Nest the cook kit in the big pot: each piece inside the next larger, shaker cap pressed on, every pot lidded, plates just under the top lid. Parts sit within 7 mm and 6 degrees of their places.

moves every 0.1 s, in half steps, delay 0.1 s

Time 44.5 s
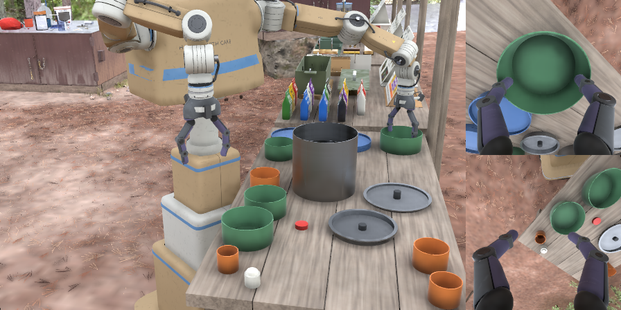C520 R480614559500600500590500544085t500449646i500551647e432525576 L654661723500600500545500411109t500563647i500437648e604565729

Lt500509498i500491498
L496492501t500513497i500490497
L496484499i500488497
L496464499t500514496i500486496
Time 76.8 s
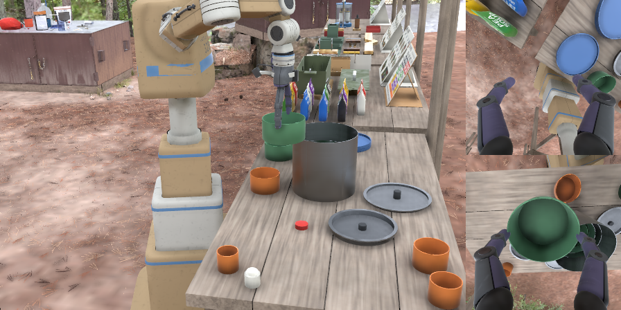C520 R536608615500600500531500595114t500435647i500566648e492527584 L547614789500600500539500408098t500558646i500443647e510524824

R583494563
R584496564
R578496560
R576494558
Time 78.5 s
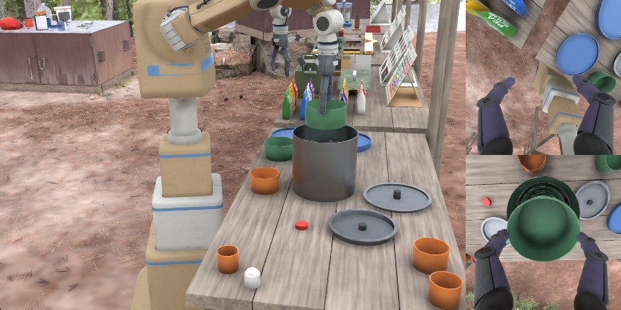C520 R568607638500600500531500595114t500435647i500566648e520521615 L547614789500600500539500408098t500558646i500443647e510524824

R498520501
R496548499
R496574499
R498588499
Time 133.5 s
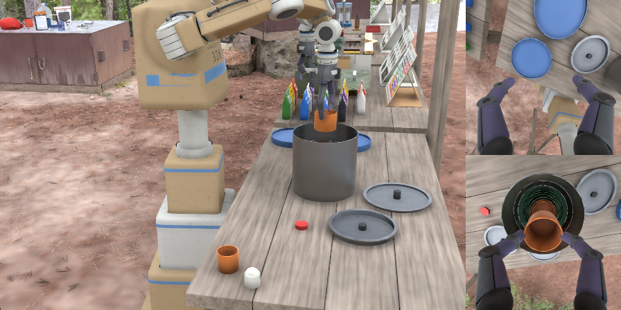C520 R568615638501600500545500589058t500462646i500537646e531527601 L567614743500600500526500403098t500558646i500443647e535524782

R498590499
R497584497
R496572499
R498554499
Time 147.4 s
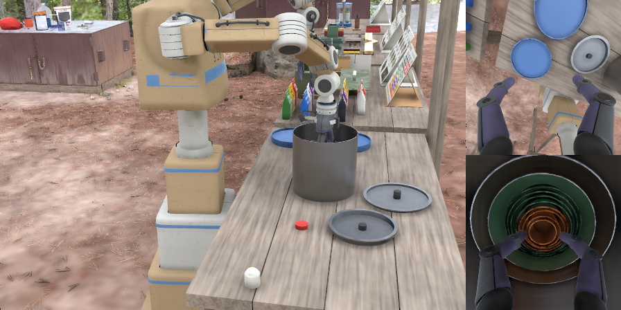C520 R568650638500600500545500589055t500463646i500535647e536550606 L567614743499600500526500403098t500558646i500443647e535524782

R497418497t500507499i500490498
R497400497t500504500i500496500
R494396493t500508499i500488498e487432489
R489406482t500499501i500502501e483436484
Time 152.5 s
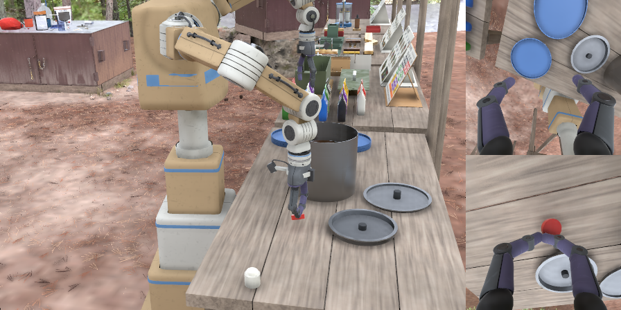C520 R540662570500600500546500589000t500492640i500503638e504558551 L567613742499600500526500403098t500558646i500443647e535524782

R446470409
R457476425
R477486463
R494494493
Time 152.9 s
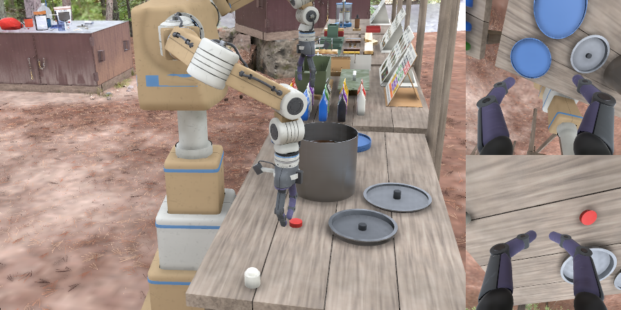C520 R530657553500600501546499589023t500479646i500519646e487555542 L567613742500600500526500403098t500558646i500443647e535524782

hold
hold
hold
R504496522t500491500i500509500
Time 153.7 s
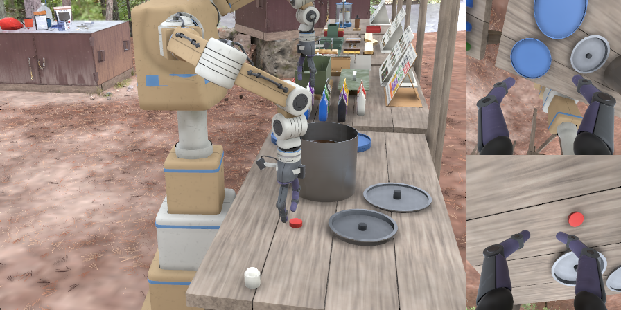C520 R535657566500600500546500589046t500468646i500531646e495555546 L567614742500600500526500403098t500558646i500443647e535524782

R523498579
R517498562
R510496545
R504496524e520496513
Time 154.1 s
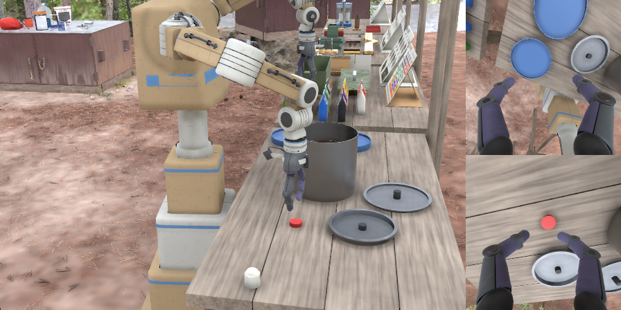C520 R538657579500600500546500589047t500468646i500532646e503557550 L567614742500600500526500403098t500558646i500443647e535524782

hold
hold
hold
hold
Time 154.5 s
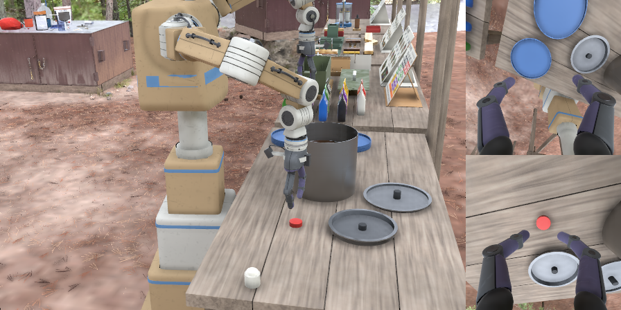C520 R539657580500600500546500589047t500468646i500532646e505556552 L567614742500600500526500403098t500558646i500443647e535524782

R499498502
R499510502
R500532500
R500550500
R500558500
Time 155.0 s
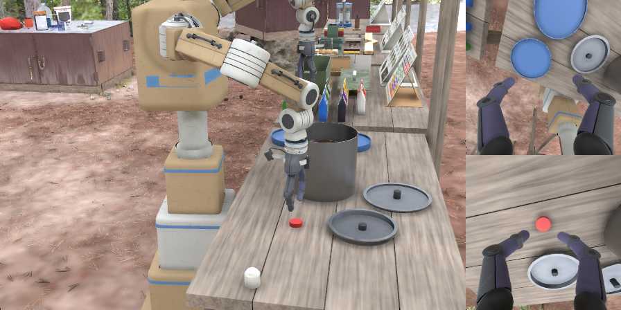C520 R539660581500600500546500589047t500468646i500532646e506558553 L567614742500600500526500403098t500558646i500443647e535524782

R498552501
R498540501
R498524501t500511500i500489500
Rt500506499i500491499
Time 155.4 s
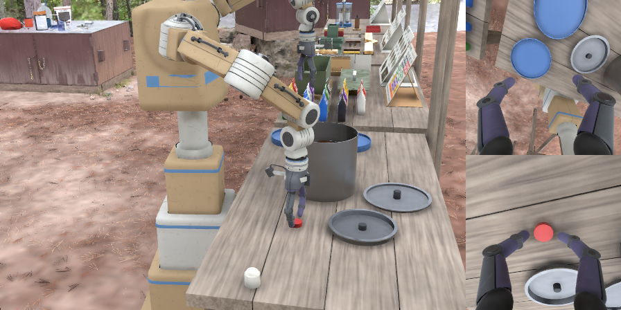C520 R540673581500600500546500589046t500468646i500532646e508565556 L567614742500600500526500403098t500558646i500443647e535524782

Rt500503500i500497500
Rt500501500i500499500
Rt500512497i500485496
R498498501t500522492i500471489
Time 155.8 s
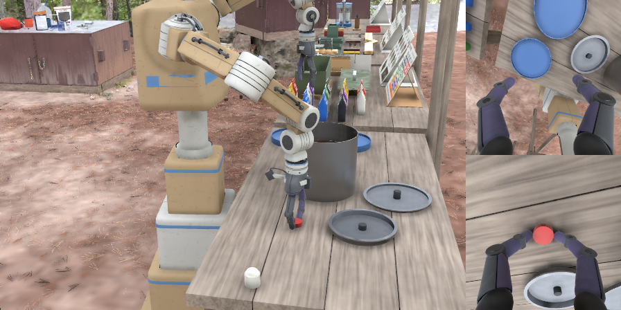C520 R540673580500600500546500589034t500475646i500525646e508566555 L567614742500600500526500403098t500558646i500443647e535524782

R498496501500502500500t500526489i500464483
R496490501
R495474497i500464483
R492456488
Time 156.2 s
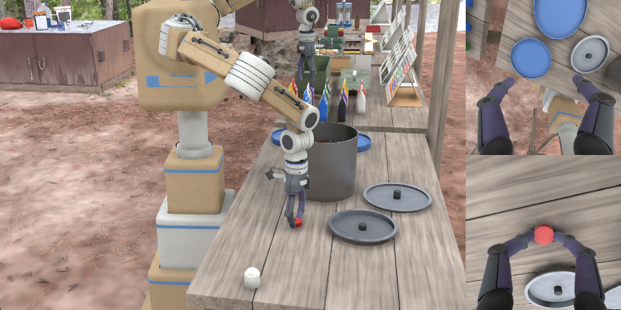C520 R539672580500600500547500589029t500478645i500523646e507564555 L567614742500600500526500403098t500558646i500443647e535524782

R483444469
R470444444e455458464
R460454422
R454464407
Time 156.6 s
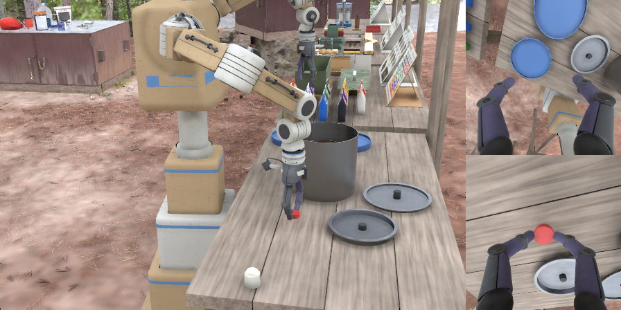C520 R536663573500600500547500588029t500478645i500523646e501559549 L567614742499600500526500403098t500558646i500443647e535524782

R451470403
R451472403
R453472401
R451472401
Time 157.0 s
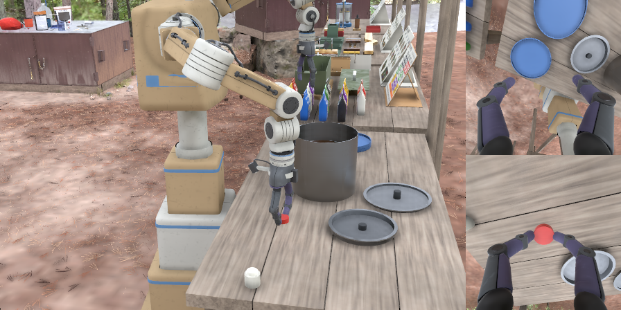C520 R526656553500600501547499588029t500478645i500523646e483555541 L567614742500600500526500403098t500558646i500443647e535524782

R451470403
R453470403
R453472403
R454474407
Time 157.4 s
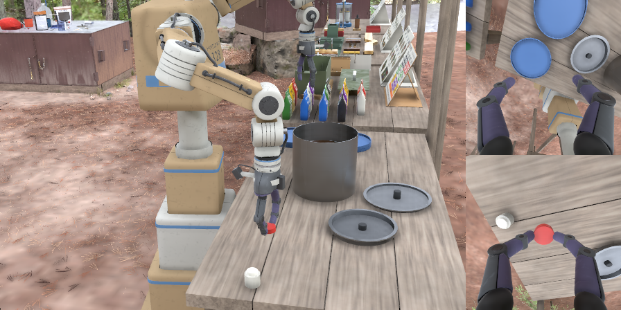C520 R515650529500600501547499588029t500478645i500523646e468554538 L567614742500600500526500403098t500558646i500443647e535524782

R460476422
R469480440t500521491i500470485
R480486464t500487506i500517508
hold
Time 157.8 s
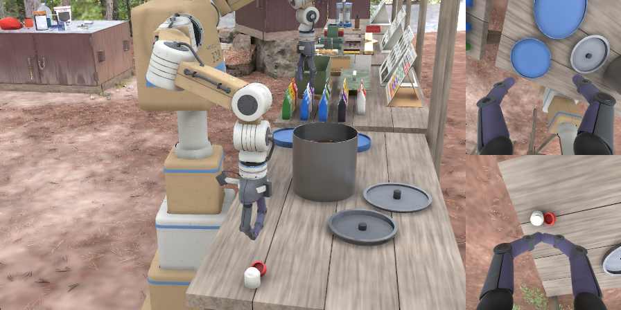C520 R508646514500600501547499588000t500492640i500503638e466554538 L567614742500600500526500403098t500558646i500443647e535524782

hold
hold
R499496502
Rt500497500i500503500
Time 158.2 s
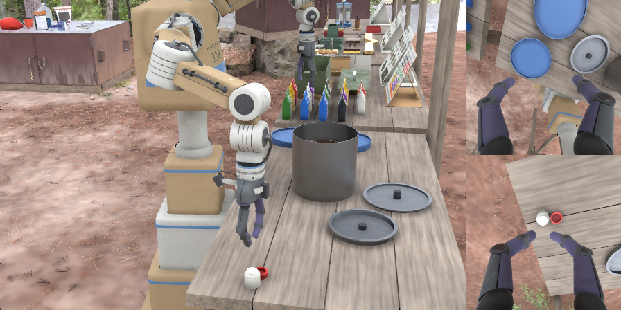C520 R507645512500600501547499588022t500480646i500519646e466554538 L567614742500600500526500403098t500558646i500443647e535524782

R497498503499502498500t500490500i500511500
R497498505498504499500i500510500
R498500509495506495500
R501504510492510494500
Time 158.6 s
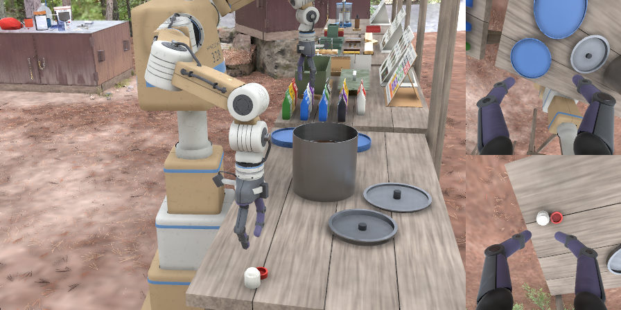C520 R507646512501600499549500587042t500470646i500529646e464554538 L567614742500600500526500403098t500558646i500443647e535524782

R499508513487516491500
R498512517483520490500
R499514519480522487500
R501514520479526485500
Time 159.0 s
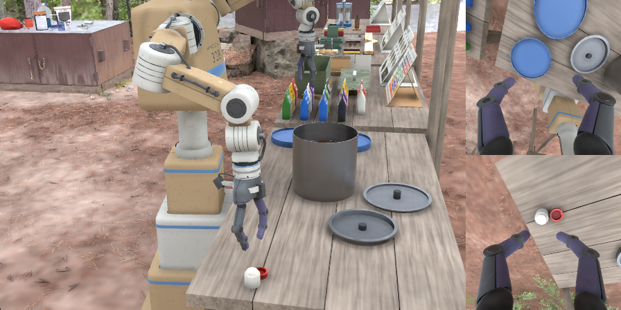C520 R508649515507599486561506579044t500469646i500530646e456555538 L567614742500600500526500403098t500558646i500443647e535524782

R502514522479528483500
R500516523479526483500
R499516521479526483500
R501516520479526485500
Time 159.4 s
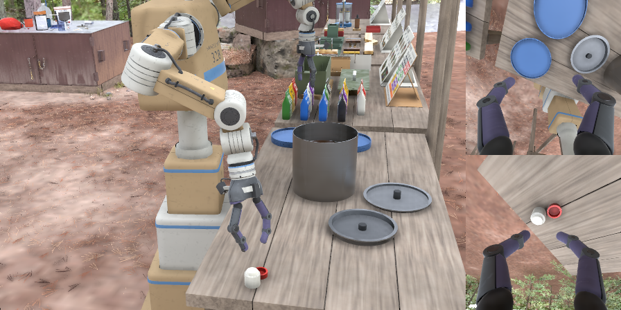C520 R508653518514595471574510566044t500469646i500530646e453556539 L567614742500600500526500403098t500558646i500443647e535524782

R501518520477526485500
R503518520477526485500
R501516520479526485500
R502516522479526485500e569514502
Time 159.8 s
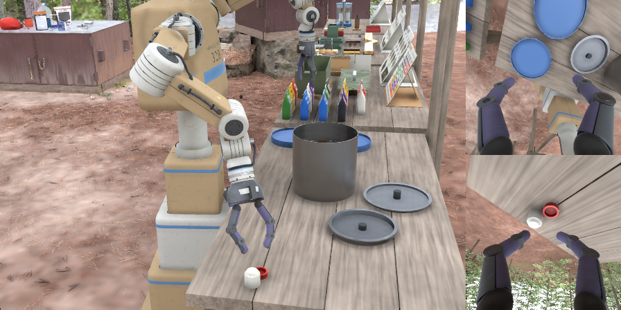C520 R509657521516587453587510549044t500469646i500530646e458556538 L567614742500600500526500403098t500558646i500443647e535524782

R502518522477528485500e583532507
R500520523477528485500e597542513
R501520520479526485500
R504514515480524487500
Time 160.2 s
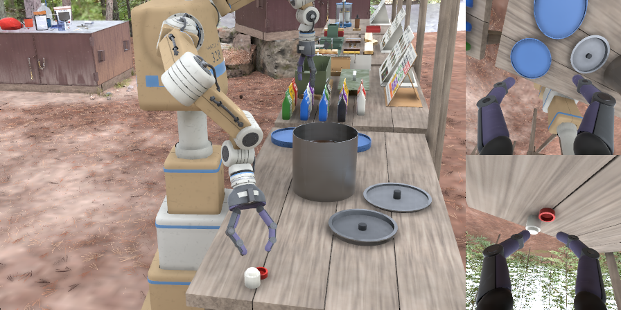C520 R510662526514575435596505528044t500469646i500530646e480565541 L567614742500600500526500403098t500558646i500443647e535524782

R502512514482522488500
R501508510487518491500
R500506506490512494500e546532531
R499502504493508496500
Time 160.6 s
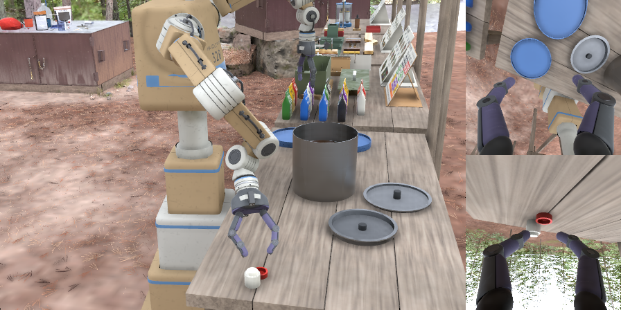C520 R511664528511568427599501516044t500469646i500530646e490573547 L567614742500600500526500403098t500558646i500443647e535524782

R499500504
hold
hold
R500510492
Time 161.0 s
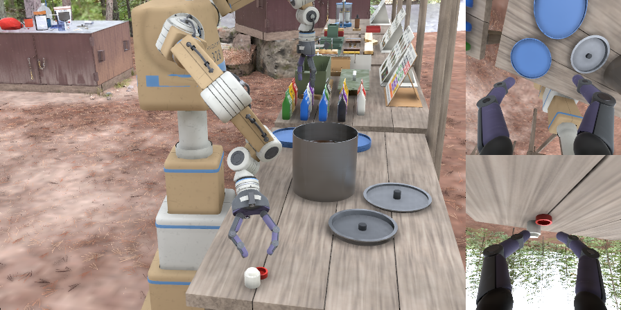C520 R511664528510566426599500514044t500469646i500530646e495576550 L567614742500600500526500403098t500558646i500443647e535524782

R502522483
R501528479
R501528481500500500500
R502524483
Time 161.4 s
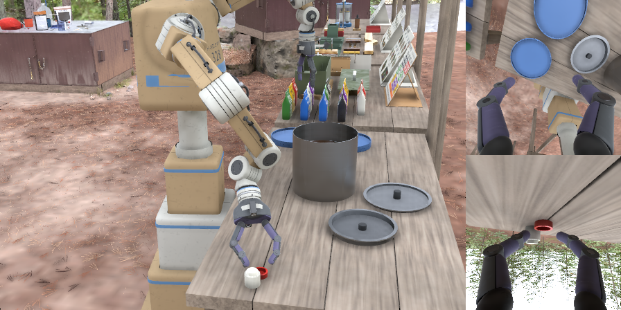C520 R512671524510565425599500513044t500469646i500530646e493577550 L567614742500600500526500403098t500558646i500443647e535524782

R500518485
R500510492
R499500498501500498500t500505500i500495500
R499498502
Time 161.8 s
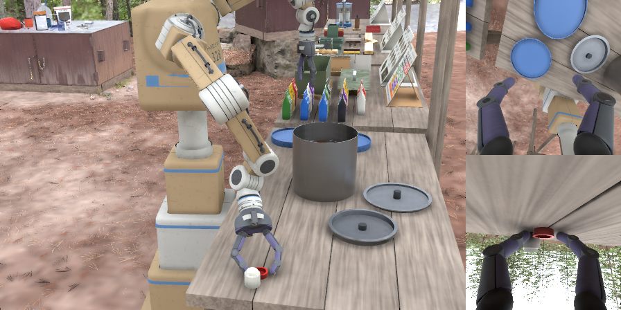C520 R512674521510565425599500513043t500469646i500530646e493577550 L567614742500600500526500403098t500558646i500443647e535524782

R499498502500500500500
Rt500502500i500499500
Rt500510497i500486496
Rt500520493i500473489
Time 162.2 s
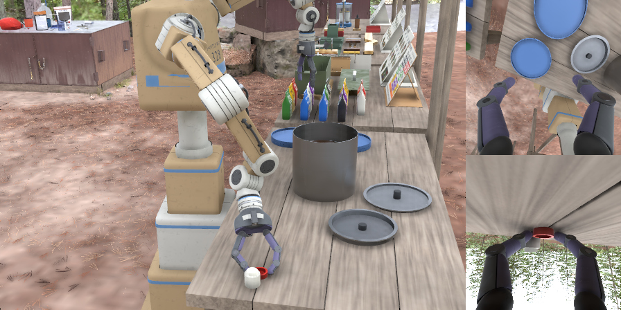C520 R512673521510565425599501513036t500473646i500525646e493577550 L567614742500600500526500403098t500558646i500443647e535524782

Rt500523491i500468486
Rt500521493i500473489
Rt500520493i500475490
R499494502501502498500t500518494i500477491
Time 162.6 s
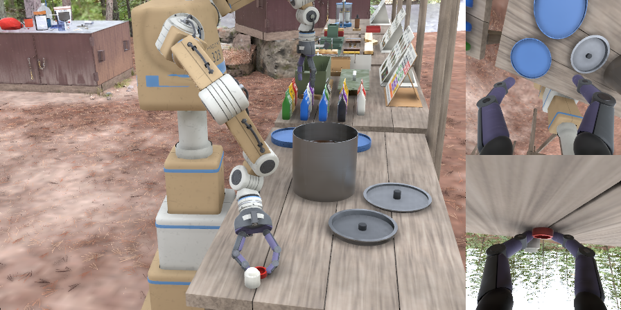C520 R512674521510566425599500513028t500476645i500521645e493577550 L567614742500600500526500403098t500558646i500443647e535524782

R499492502t500517494i500478492
R498486501t500511497i500486496
R498482501t500506499i500493499
hold
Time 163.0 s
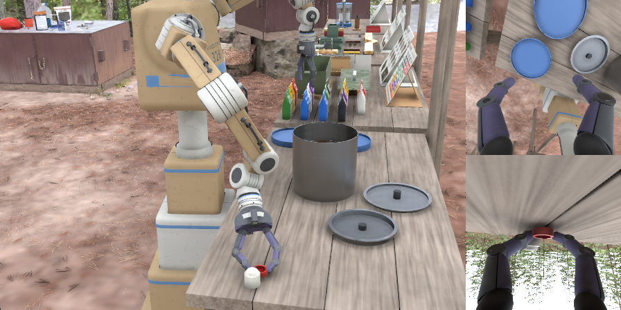C520 R512672521510566426599499512029t500476645i500522646e493576549 L567614742500600500526500403098t500558646i500443647e535524782

R499494502t500506499
Rt500505499i500493498
hold
Rt500504499i500495499
Rt500503499e487508497
Ri500496499e469514492
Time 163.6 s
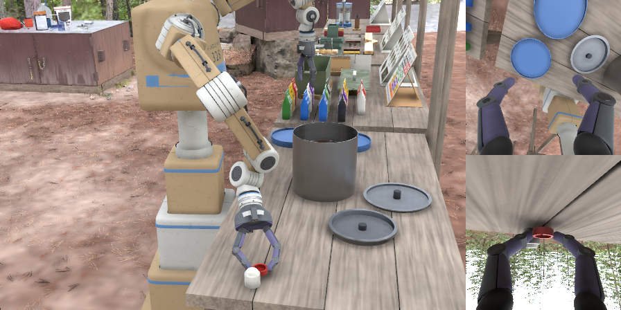C520 R512671522510566426599499512031t500475646i500523646e492575548 L567614742500600500526500403098t500558646i500443647e535524782

Re460516490
Re461516492
Re459516494
R498494501e462514496
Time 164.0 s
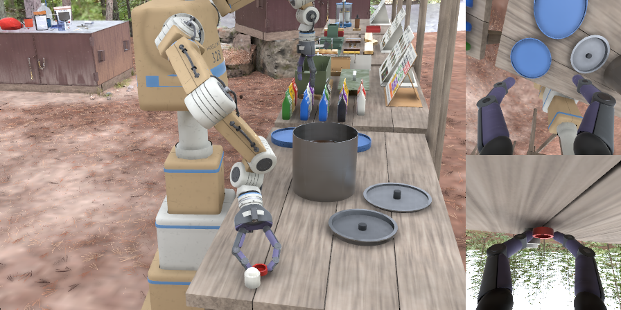C520 R512671522509566426599500512031t500475646i500523646e484579546 L567614742500600500526500403098t500558646i500443647e535524782

Re464514497
Re464514497
R501496502498498499500e465514499
Re467512501
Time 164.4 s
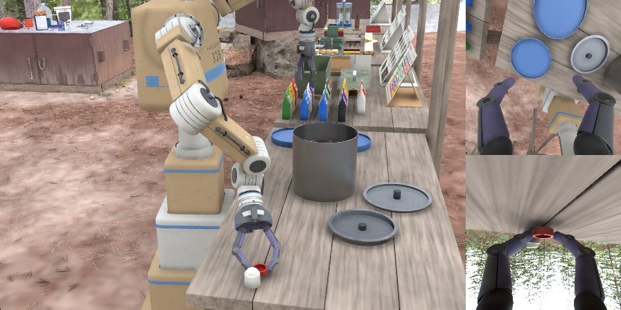C520 R512671521509566425599500512031t500475646i500523646e474582546 L567614742499600500526500403098t500558646i500443647e535524782

Re467512501
Re467510501
Re469510502
Re470510504
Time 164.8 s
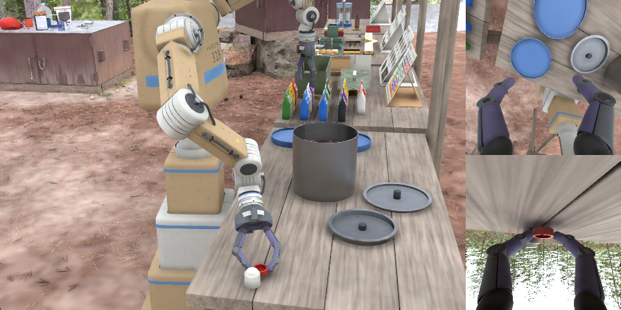C520 R512671521510565425599500513031t500475646i500523646e467585546 L567614742500600500526500403098t500558646i500443647e535524782

Re470512504
R499494502e472510505
Re474510505
Re477510506
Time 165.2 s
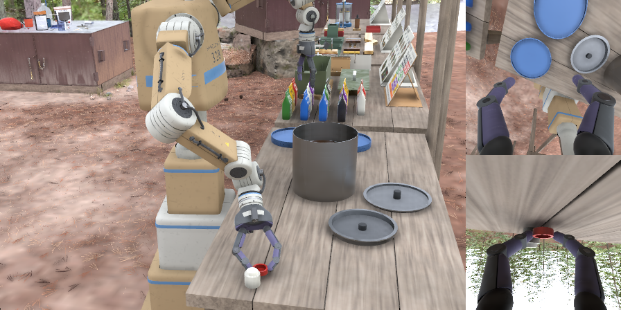C520 R512671522510566425599500513031t500475646i500523646e461587547 L567614742500600500526500403098t500558646i500443647e535524782

Re477512508
Re480512510
Rt500504499i500494498
R501488504e488510508
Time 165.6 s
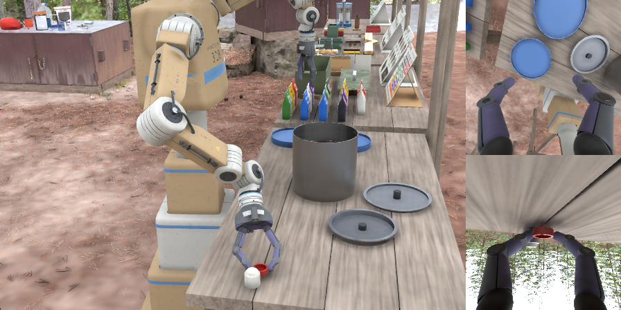C520 R512671522510566425599500513031t500475646i500523646e457589548 L567614742500600500526500403098t500558646i500443647e535524782

R506472509
R509466516
R520468521
R532476525
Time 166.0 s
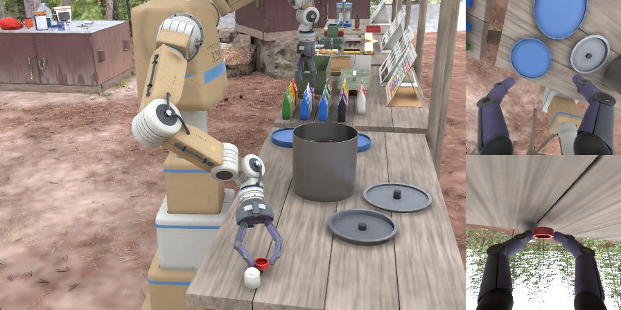C520 R513667523510566425599500513031t500475646i500523646e454590549 L567614742500600500526500403098t500558646i500443647e535524782

R538484525
R538490525
R533492524
R524494518500494506500
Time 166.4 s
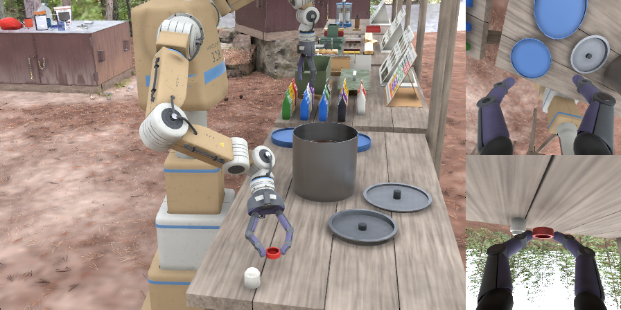C520 R521664528510566425599500513031t500475646i500523646e458594551 L567614742500600500526500403098t500558646i500443647e535524782

R511496510497482519500
R501498504495468536500
R498496501493456550500
R498496501492446562500t500505499
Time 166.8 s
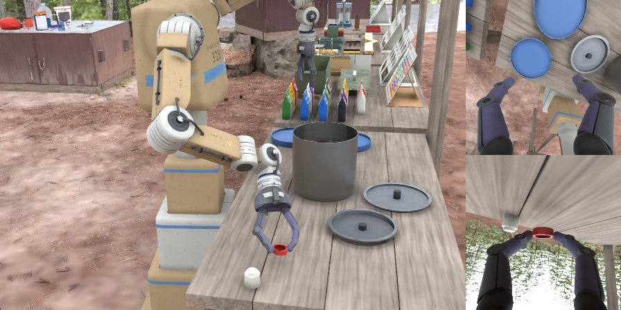C520 R524664531510566425596514525031t500475646i500523646e461596552 L567614742500600500526500403098t500558646i500443647e535524782

R498496501490440571500t500506498i500492498
R499498502490434577500t500507498i500491497
R499496502491434575500t500508498i500489497
R498496501490432577500i500487496
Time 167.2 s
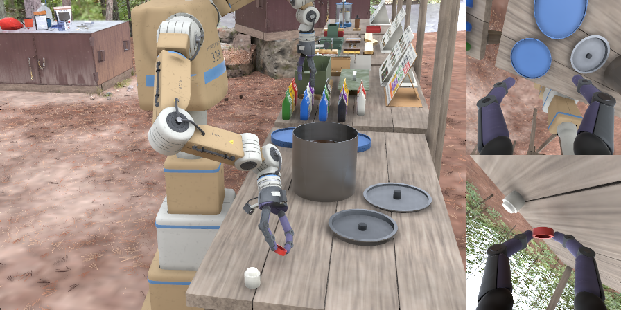C520 R524664531510566425550562561030t500475646i500523646e462597553 L567614742500600500526500403098t500558646i500443647e535524782

R498498501490432577500t500509497i500486496
R499498502490432577500
R499496502490432577500i500488496
R498496501490434577500
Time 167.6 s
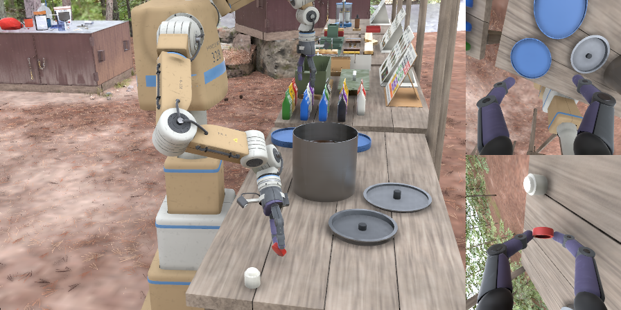C520 R524664531510566425476574562030t500476646i500522646e464598554 L567614742500600500526500403098t500558646i500443647e535524782

R498498501488434578500
R499496502490434577500
R499496502491438573500
R496496501491442567500i500487496e513502501
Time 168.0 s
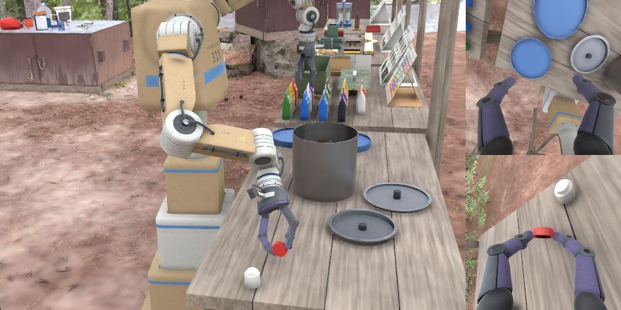C520 R524664531510566425421551535030t500476646i500522646e467599555 L567614742500600500526500403098t500558646i500443647e535524782

R498496501492450556500
R496498501494458547500e502500499
R499498502495468536500
R499496502494478524500e501498498
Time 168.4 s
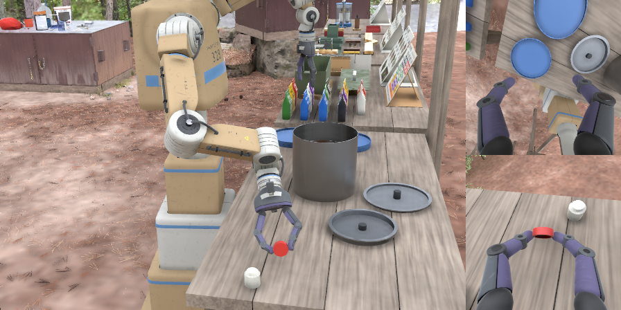C520 R524664531510566425401512498030t500476646i500522646e469599556 L567614742500600500526500403098t500558646i500443647e535524782

R501498504492486510500t500506499i500491498
R502504506488492501500t500503500i500495499
R503508510480492495500t500503499
R501512510476490494500i500495499
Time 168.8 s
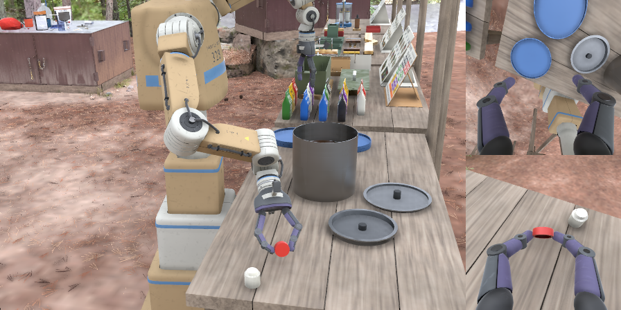C520 R525665531513561421401501485031t500475646i500523646e473596554 L567614742500600500526500403098t500558646i500443647e535524782

R500512508474490495500i500496499
R500512508474490495500
R500514508474490495500i500495498
R501514510474490495500t500505499i500493498
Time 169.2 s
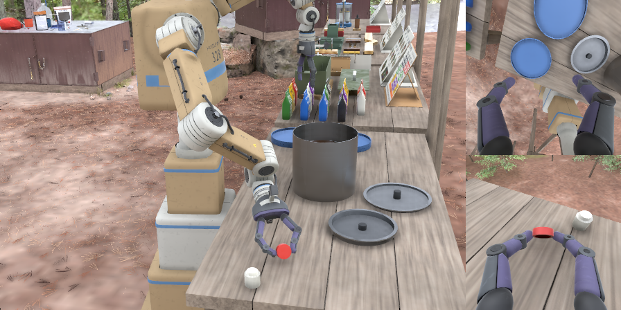C520 R526668532522543412403501477031t500475646i500523646e484596557 L567614742500600500526500403098t500558646i500443647e535524782

R503514510474488495500
R502510508476490494500t500506499i500492498
R502506506482494496500
R499504504489496499500t500505499
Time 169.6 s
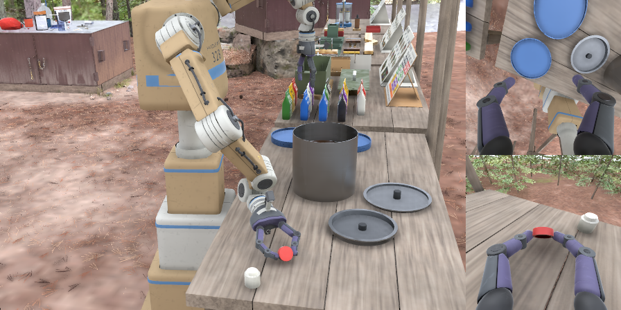C520 R527670533529527408405501470031t500475646i500523646e490599562 L567614742500600500526500403098t500558646i500443647e535524782

R497500503i500493499
hold
Rt500504499i500494499
hold
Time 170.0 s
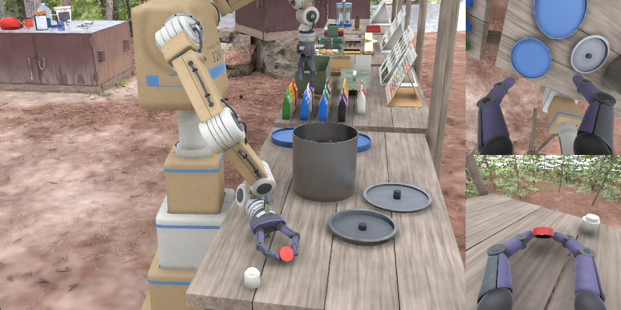C520 R527670534531522408405500468031t500475646i500523646e491601565 L567614742500600500526500403098t500558646i500443647e535524782

R498498501t500503499i500495498
R498502501
R498506501
R499506502
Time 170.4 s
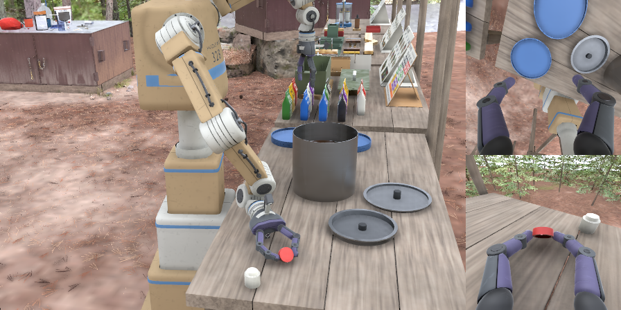C520 R527671534531522408405500468031t500475646i500523646e491601565 L567614742500600500526500403098t500558646i500443647e535524782

R499504502t500505499i500494499
hold
R498498501
R498498501i500493498
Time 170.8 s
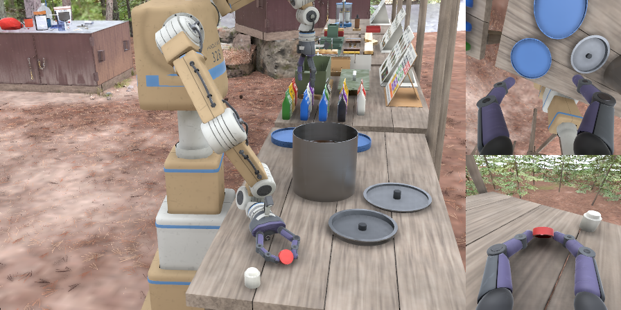C520 R527672534531522408405500468031t500475646i500523646e492602566 L567614742500600500526500403098t500558646i500443647e535524782

Rt500502499i500496499
Rt500501500i500499500
Rt500498500i500502500
Rt500496500i500504500
Rt500493500i500507500
Ri500507500
